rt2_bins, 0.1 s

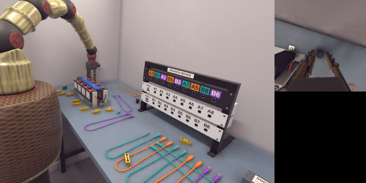R 665 393 34, 0 1 -100, 99 17 0, 42. Base. Camera -89 -748 440, 73 60 -33, 65 -75 9

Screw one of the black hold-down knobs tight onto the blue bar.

0 128 128 128 128 128 128 230 128 128 128
